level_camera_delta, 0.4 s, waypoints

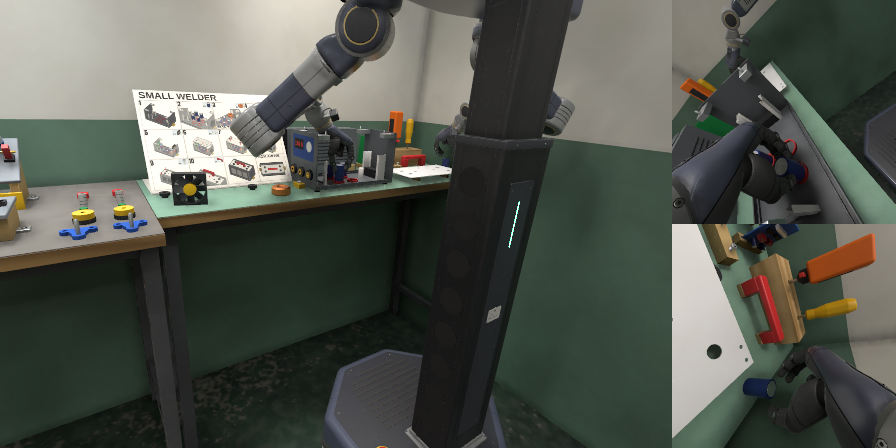R 476 214 1540, 35 85 39, -75 0 67, 42, tips 15 18 124, 24 75 126, 6 75 126, -10 40 66, -22 39 60. L 24 222 1163, 0 100 2, -84 1 -55, 21, tips 14 -29 124, 23 -64 125, 7 -67 125, -10 -43 55, -22 -42 51. Base. Camera 1104, 2 34 94, 100 -5 0

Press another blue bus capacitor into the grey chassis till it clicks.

R500500500500500500499t500500500i500499500m500500500r500500500l500500500 L499509500500500500485t504473490i499512496m499515494r500500500l500500500
